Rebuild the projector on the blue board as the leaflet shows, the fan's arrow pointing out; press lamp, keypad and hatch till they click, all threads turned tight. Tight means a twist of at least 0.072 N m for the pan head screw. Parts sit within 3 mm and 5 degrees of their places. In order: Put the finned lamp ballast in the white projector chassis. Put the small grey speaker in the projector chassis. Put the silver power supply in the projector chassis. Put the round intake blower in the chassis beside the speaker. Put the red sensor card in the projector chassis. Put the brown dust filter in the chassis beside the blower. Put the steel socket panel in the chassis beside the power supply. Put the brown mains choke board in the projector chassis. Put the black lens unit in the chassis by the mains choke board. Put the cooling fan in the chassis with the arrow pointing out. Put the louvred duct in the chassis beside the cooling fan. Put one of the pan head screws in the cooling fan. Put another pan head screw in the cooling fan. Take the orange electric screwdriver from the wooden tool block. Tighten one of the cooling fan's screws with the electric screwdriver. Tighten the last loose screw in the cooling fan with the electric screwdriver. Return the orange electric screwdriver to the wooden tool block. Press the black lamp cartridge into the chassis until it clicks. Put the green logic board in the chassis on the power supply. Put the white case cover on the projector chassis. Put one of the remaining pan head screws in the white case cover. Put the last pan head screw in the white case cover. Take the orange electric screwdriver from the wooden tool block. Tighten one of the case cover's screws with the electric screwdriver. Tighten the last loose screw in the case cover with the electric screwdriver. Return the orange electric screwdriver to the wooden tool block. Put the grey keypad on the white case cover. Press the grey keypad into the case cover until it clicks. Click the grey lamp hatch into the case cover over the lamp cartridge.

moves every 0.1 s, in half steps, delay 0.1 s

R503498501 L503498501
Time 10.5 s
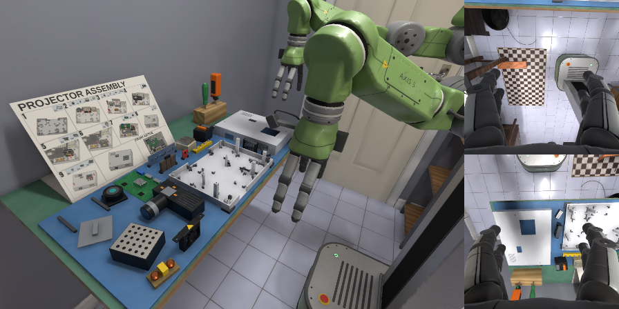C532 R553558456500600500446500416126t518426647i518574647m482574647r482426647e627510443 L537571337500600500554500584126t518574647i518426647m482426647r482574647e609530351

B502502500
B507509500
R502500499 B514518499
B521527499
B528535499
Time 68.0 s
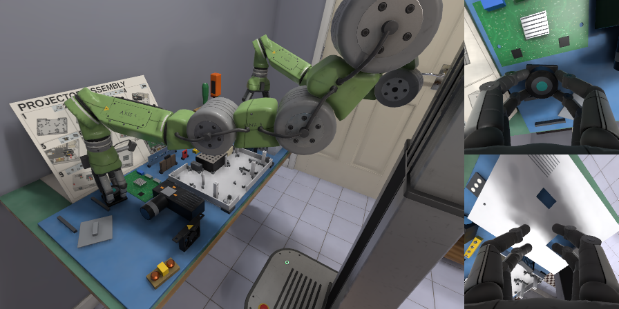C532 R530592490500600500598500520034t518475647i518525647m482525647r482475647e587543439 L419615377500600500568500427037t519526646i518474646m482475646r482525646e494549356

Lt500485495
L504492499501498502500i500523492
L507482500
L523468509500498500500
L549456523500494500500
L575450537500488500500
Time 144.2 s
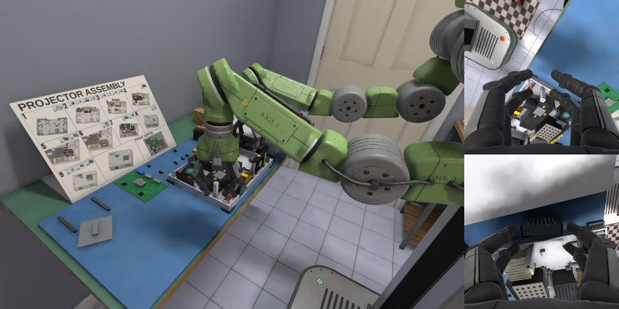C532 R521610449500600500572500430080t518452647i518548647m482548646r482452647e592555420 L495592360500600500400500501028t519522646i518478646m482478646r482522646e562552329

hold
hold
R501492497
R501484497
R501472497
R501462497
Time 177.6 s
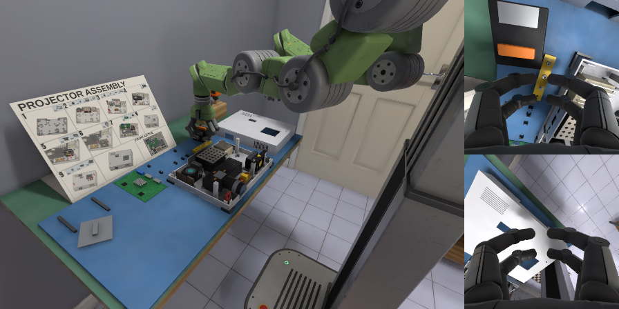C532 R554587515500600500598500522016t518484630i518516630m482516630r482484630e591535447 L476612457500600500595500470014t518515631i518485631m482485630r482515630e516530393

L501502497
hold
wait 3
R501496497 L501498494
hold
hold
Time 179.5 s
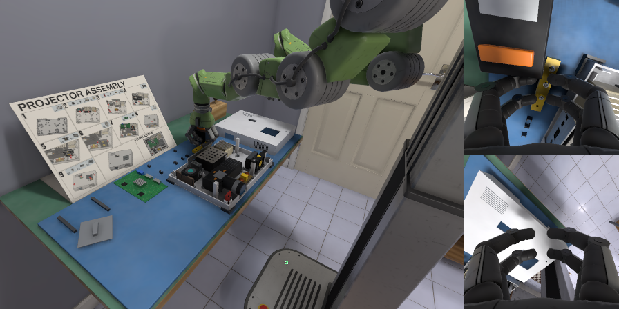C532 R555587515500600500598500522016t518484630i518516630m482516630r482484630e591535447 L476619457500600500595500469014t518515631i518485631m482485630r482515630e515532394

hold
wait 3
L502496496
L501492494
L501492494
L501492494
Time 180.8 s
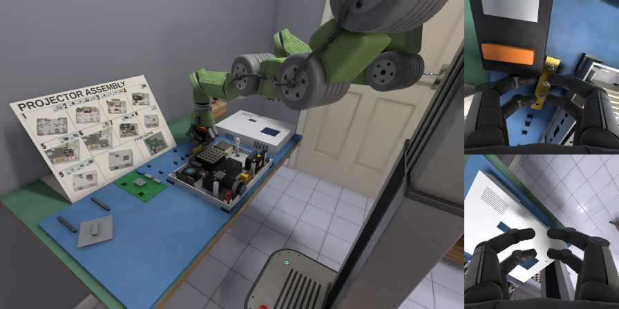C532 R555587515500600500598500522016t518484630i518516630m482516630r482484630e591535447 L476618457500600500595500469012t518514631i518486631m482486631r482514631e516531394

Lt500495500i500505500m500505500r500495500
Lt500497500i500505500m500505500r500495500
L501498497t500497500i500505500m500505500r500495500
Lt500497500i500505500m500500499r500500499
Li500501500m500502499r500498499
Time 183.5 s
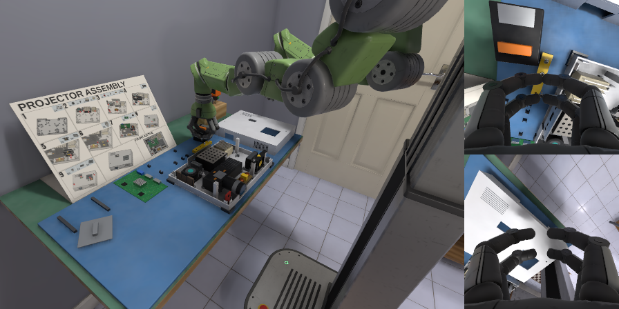C532 R554587515500600500598500522016t518484630i518516630m482516630r482484630e591535447 L480607455500600501595500469000t518508630i518494630m482490632r482510632e522532388

L589478464
L596486461497500499500
L596488461
L596490461
L598494460
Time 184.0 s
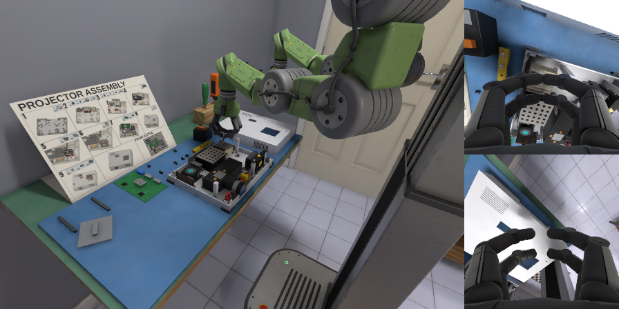C532 R555587515500600500598500522016t518484630i518516630m482516630r482484630e591535447 L503602446499600501595501469000t518508630i518494630m482490632r482510632e537536373

L598496460
L596498461e537514454
L595498462
L589498464
L567496471
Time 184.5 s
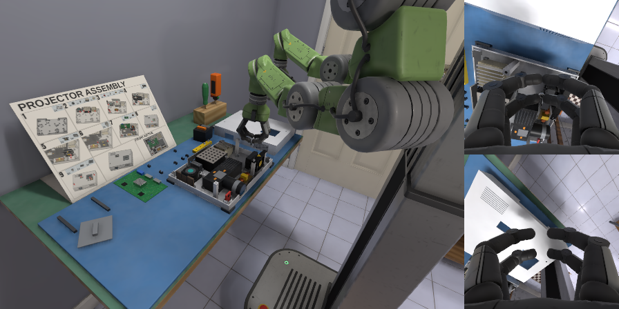C532 R555587515500600500598500522016t518484630i518516630m482516630r482484630e591536448 L529601436499600500595501469000t518508630i518494630m482490632r482510632e546538359

L542500480
L521500491
hold
hold
hold
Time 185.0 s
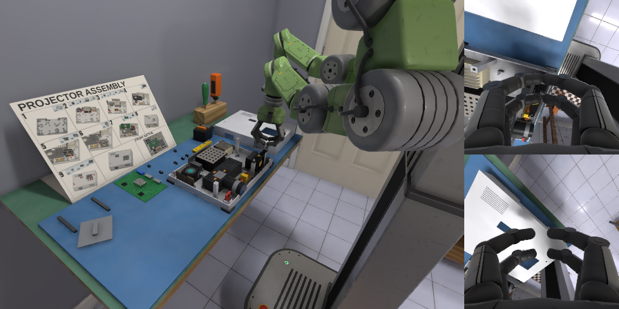C532 R554587515500600500598500522016t518484630i518516630m482516630r482484630e591536448 L537601433500600500595500469000t518508630i518494630m482490632r482510632e548537357

L501504497
L502508499
Re498498504 L502508499e499516506
L499508498
L501508497501500497500
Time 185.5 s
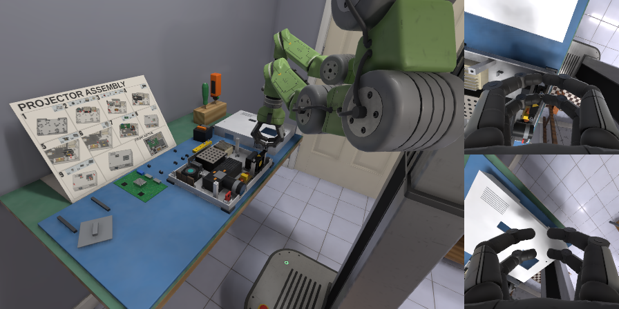C532 R555587515500600500598500522016t518484630i518516630m482516630r482484630e591535447 L537603434500600500595500469000t518508630i518494630m482490632r482510632e548540357

L501504497
L499504496
L499504496
hold
L499502496
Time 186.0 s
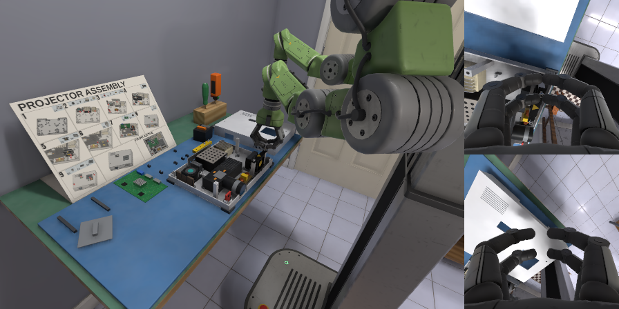C532 R555587515500600500598500522016t518484630i518516630m482516630r482484630e591535447 L536604434501600500595499469000t518508630i518494630m482490632r482510632e548540357

L501504497
hold
L501502497
L501502497
hold
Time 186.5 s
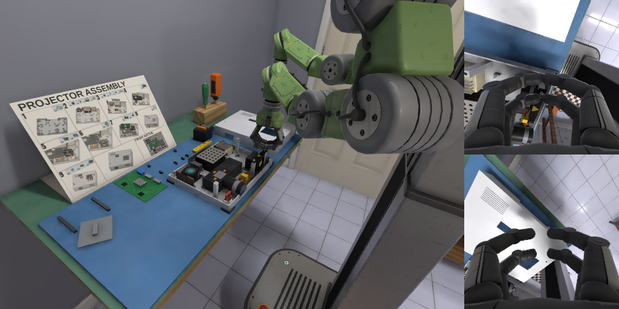C532 R555587515500600500598500522016t518484630i518516630m482516630r482484630e591535448 L536605433501600500595499469000t518508630i518494630m482490632r482510632e548540357

L501502497
hold
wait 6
Lt500501500i500500499m500503498r500497498
Lt500504500i500496500m500499498r500501498
Lt500507501i500492501m500495499r500505499
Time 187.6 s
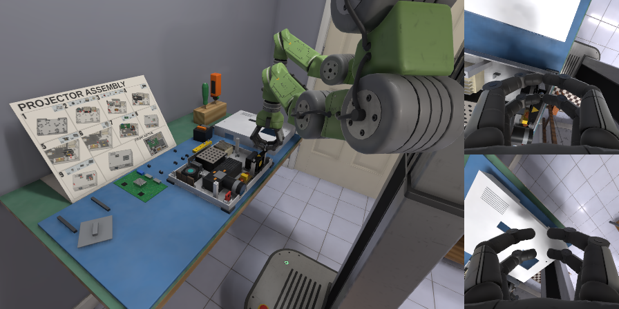C532 R555587515500600500598500522016t518484630i518516630m482516630r482484630e591535448 L536605433501600500595499469000t518509630i518493630m482491631r482510631e548540357

Lt500507500i500491501m500493499r500506499
hold
L502500499t500502500m500497500
hold
L501500497
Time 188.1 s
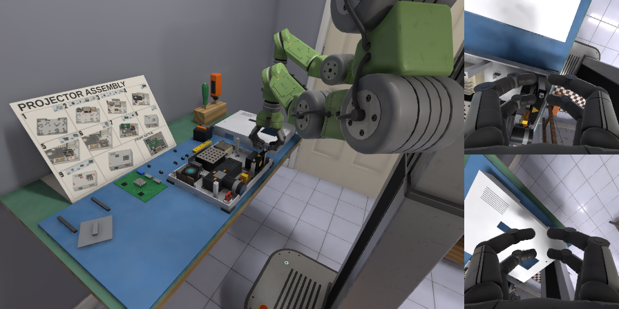C532 R555587515500600500598500522016t518484630i518516630m482516630r482484630e591535448 L536605434501600500595499469016t518516631i518484631m482484630r482516630e548540357

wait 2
L501496497
L501494497
L501488497
L501478497
L501474497
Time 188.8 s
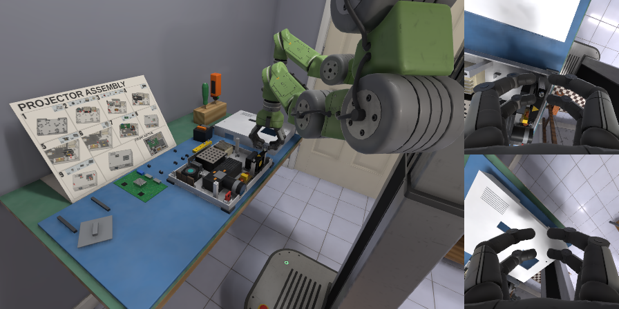C532 R555587515500600500598500522016t518484630i518516630m482516630r482484630e591535448 L536603434501600500595499469016t518516631i518484631m482484630r482516630e548539357

L501478497
L501486497
hold
L501498497
hold
hold
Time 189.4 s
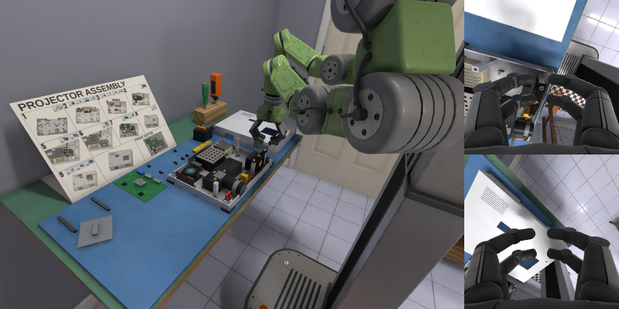C532 R555587515500600500598500522016t518484631i518516630m482516630r482484631e591535448 L536600434501600500595499469016t518516631i518484631m482484630r482516630e548538357

Rt500498503i500503503m500503503r500498503
Rt500487511i500514511m500514511r500486511
Rt500468517i500535518m500535518r500465518
Rt500455513i500547513m500547513r500453513
Rt500462505i500542504m500542504r500459504
Rt500474499i500526498m500526498r500475498
hold
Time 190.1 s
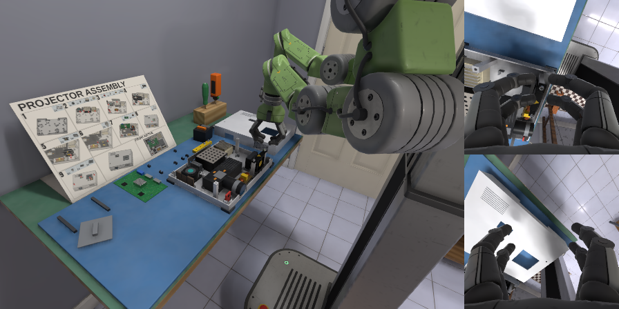C532 R555587515500600500598500522123t519432648i518570647m482570648r482430648e591535448 L536600434501600500595499469016t518516631i518484631m482484630r482516630e548538357

hold
hold
R491496501498510501500t500508500i500494500m500494500r500505500 L488498489
R479492504496522501500t500512500i500488500m500489500r500511500 L470494476
R460488512490542499500t500511500i500489500m500489500r500511500 L446492461
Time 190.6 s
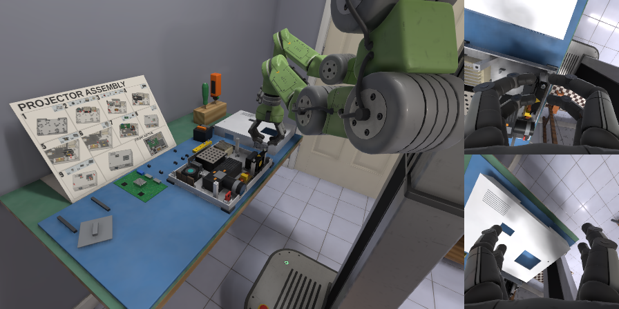C532 R551586516500600497599500511113t519436647i518565647m482565647r482435647e589535450 L532599431501600500595499469016t518516631i518484631m482484630r482516630e547538355

R445484519488558500500t500508499i500489499m500490499r500510499 L424490445
R434480524485568503500t500505499i500489499m500489499r500510499 L410488435499500503500
R433478525484574505500t500504500i500489500m500489500r500511500 L406486432
R433476525485576507500t500505500i500487500m500488500r500512500 L405486431
R433478525487574509500t500507500i500487500m500487500r500512500 L405486431
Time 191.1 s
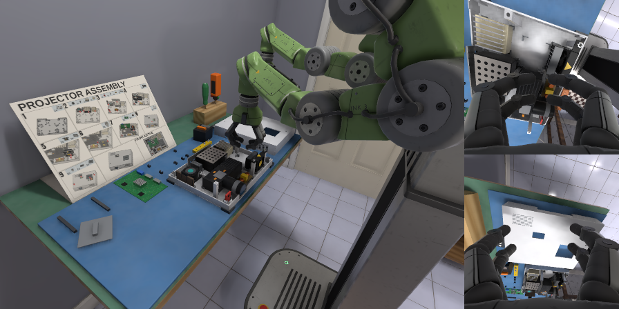C532 R535582522493599486589500453090t519444647i518550647m482550647r482450647e579532465 L510596416501600501595500469016t518516631i518484631m482484630r482516630e546538347

R431478523489574512500t500508500i500488500m500488500r500512500 L404486429
R431478523490576514500t500509500i500495500m500495500r500505500 L404486429
R433478522491576515500t500509500i500497500m500496500r500505500 L405484431
R433478522494576516500t500509500 L402484430
R432480520496576519500t500498500i500496500m500496500r500504500 L402486430499498503500
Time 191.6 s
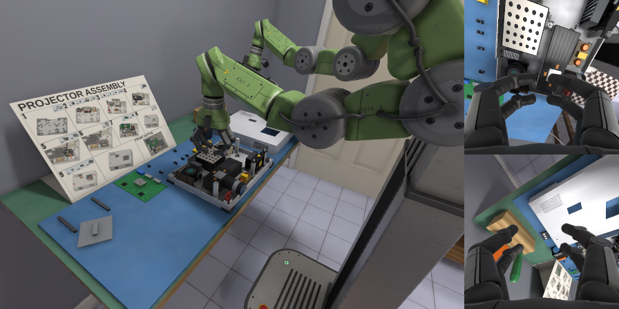C532 R514576530470595489532499405064t519459647i518539646m482539646r482461647e573535473 L482592396501600501595499469016t518516631i518484631m482484630r482516630e542537347

R432480520499576520500t500499500i500495500m500495500r500505500 L403486432
R432480520500576519500t500500499i500499500m500499500r500501500 L406486432
R431480519502576518500t500505500i500498500m500498500r500502500 L416486437
R433478517505572518500t500502500i500502500m500502500r500498500 L436490453
R439480516508566516500t500501500i500501500m500500499r500499500 L460494471
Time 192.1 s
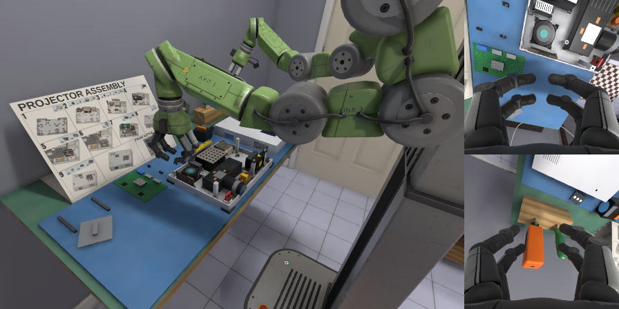C532 R495571537457589516465500406061t519459647i518536646m482537647r482464647e568540470 L461589381501600501595500470016t518516631i518484631m482484630r482516630e531537349

R454486511506550513500t500502500i500502500m500502500r500498500 L483496485
R473490506505532508500 L496498493
R489494502t500502500 L501498497
R496496498502504503500
R501498497
